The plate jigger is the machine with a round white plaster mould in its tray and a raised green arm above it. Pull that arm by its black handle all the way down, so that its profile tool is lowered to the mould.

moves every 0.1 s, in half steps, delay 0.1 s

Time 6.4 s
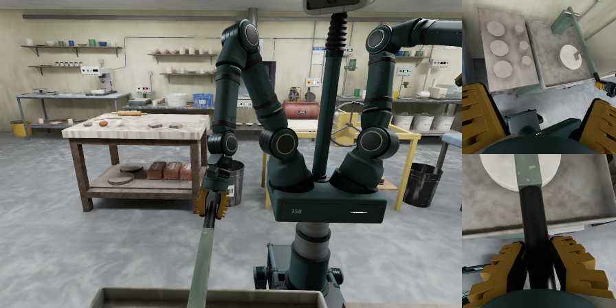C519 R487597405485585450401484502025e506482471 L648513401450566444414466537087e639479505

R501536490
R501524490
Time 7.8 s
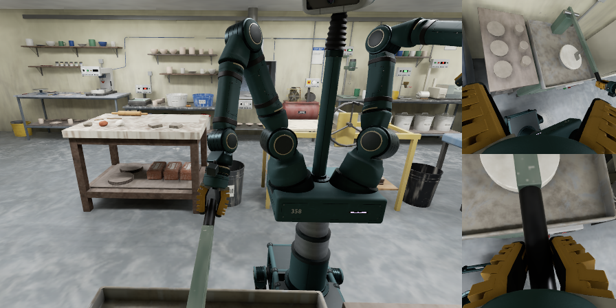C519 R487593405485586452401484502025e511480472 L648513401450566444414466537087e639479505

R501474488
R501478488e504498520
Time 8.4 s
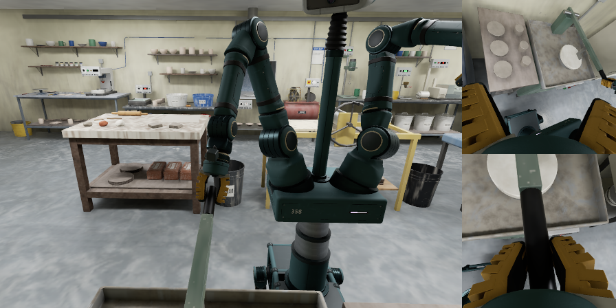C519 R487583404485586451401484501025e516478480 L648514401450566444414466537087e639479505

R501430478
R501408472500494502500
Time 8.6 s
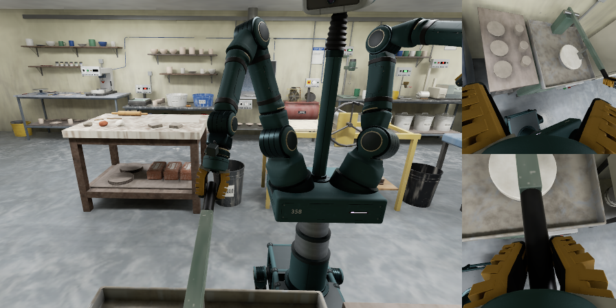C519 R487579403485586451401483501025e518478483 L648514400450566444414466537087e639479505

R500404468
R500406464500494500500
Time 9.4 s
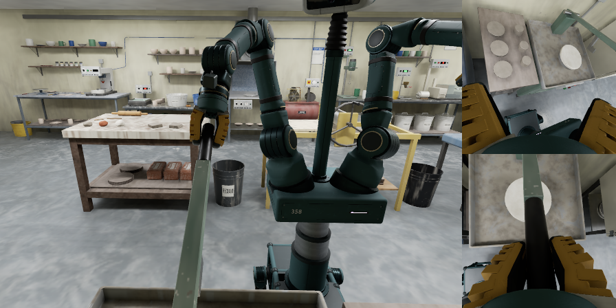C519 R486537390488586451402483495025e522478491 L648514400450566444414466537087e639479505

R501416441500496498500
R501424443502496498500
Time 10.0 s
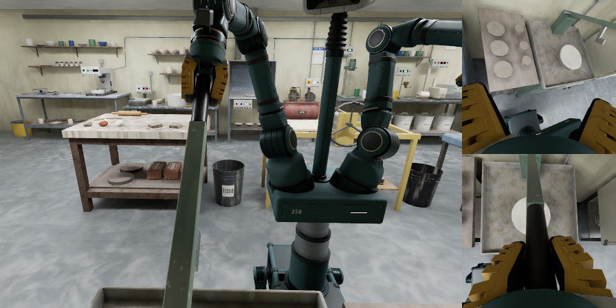C519 R486512375491587451402484491025e516478479 L648514400450566444414466537087e639479505

R502486482500498500540
R503494490500500500540
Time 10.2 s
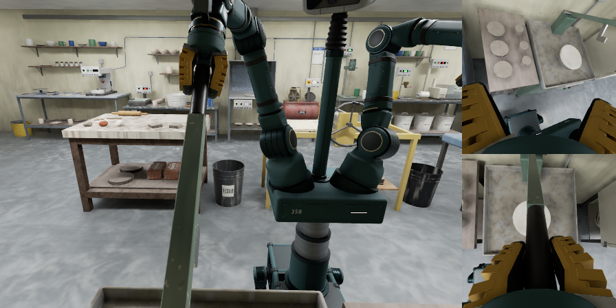C519 R486509372491587451402485490025e514479476 L648514400450566444414466537087e639479505

R502496496500500500540
R500498500500500500529
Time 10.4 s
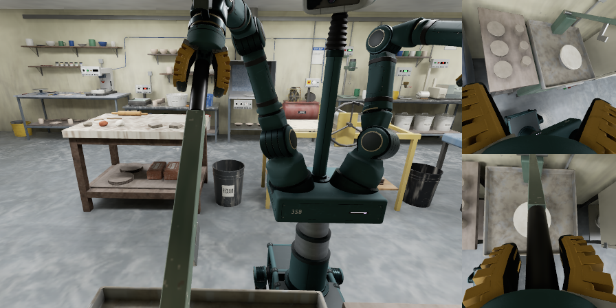C519 R486508370491587451402485490058e514479475 L648514400450566444414466537087e639479505

hold
hold
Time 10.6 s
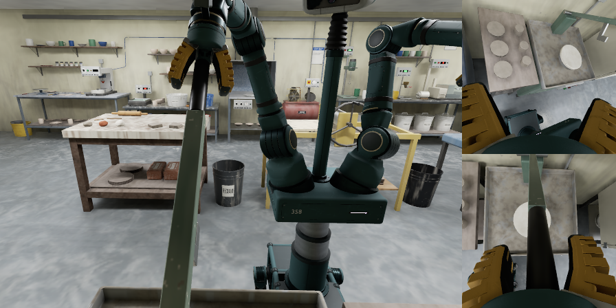C519 R486508370492587451402485490061e514479474 L648514400450566444414466537087e639479505

hold
hold
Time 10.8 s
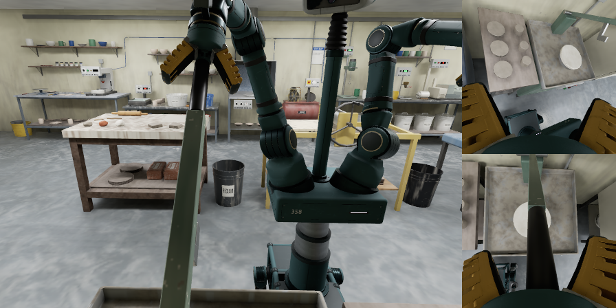C519 R486508370491587451402485490087e514479474 L648514400450566444414466537087e639479505

R501490508
R502478514
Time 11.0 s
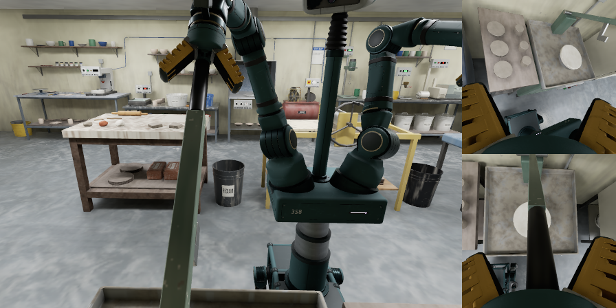C519 R486508370491587451402485490087e514479474 L648514400450566444414466537087e639479505

R505464524
R508456533
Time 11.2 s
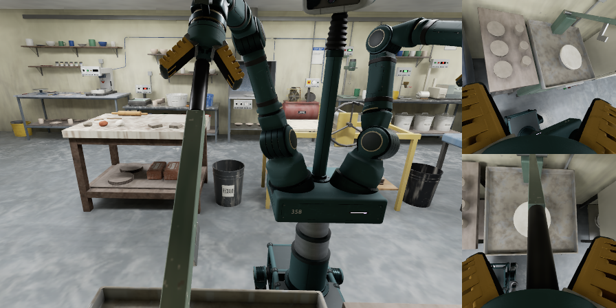C519 R486506372491587451402485490087e514479475 L648514400450566444414466537087e639479505

R513448543
R518448550
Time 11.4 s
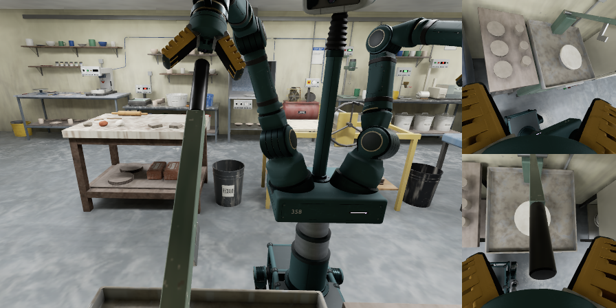C519 R487501375491587451402485490087e515478478 L648514400450566444414466537087e639479505

R520456552
R520470548
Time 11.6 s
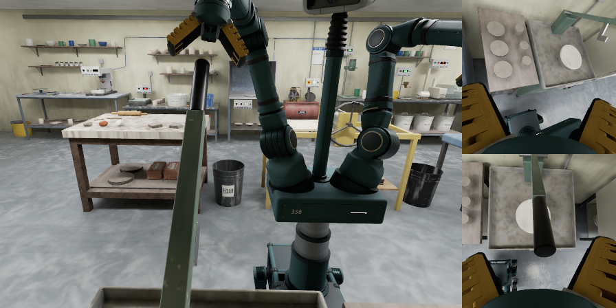C519 R489496380491587451402485490087e517478482 L648514400450566444414466537087e639479505

R514482537
R509492523
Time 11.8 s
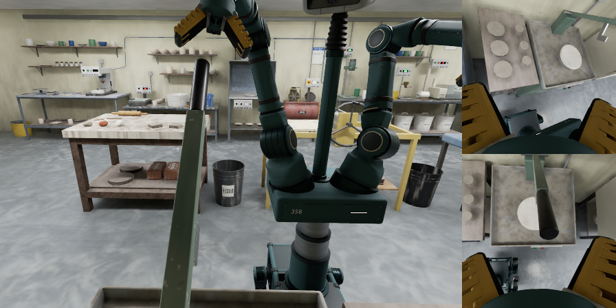C519 R491492386491587451402485490087e520478486 L648514400450566444414466537087e639479505

R505498511
hold
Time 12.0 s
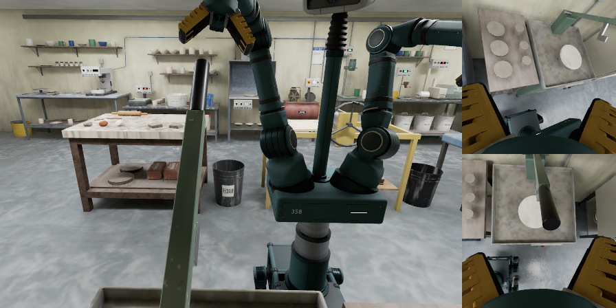C519 R492491389491587451402485490087e521478488 L648514400450566444414466537087e639479505

hold
hold
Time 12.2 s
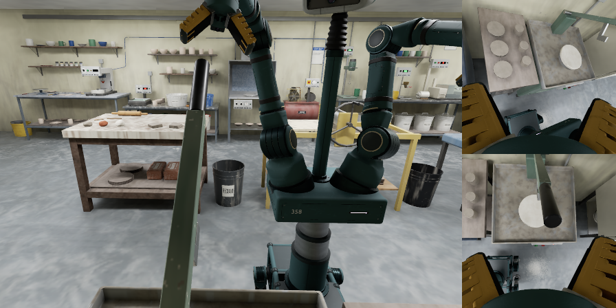C519 R493491389491587451402485490087e521478489 L648514400450566444414466537087e639479505

hold
hold
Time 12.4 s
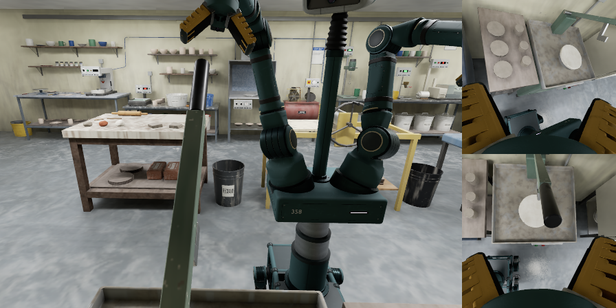C519 R493491389491587451402485490087e521478489 L648514400450566444414466537087e639479505

hold
hold
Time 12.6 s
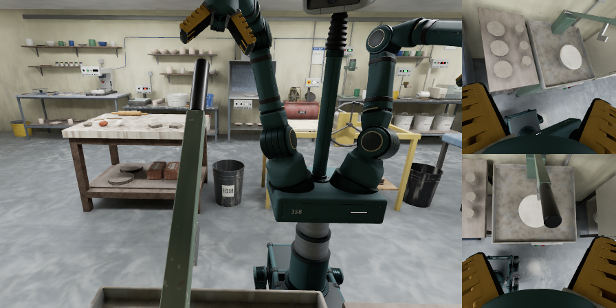C519 R492491389491587451402485490087e521478489 L648514400450566444414466537087e639479505

hold
hold
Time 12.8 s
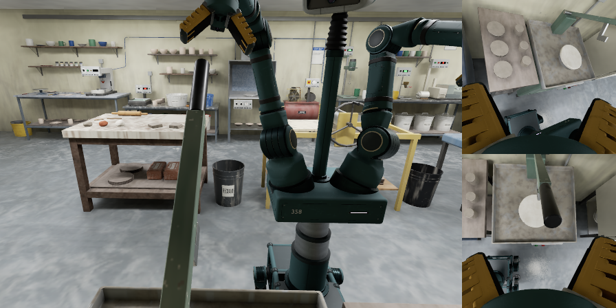C519 R492491389491587451402485490087e521478489 L648514400450566444414466537087e639479505

hold
hold
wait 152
done
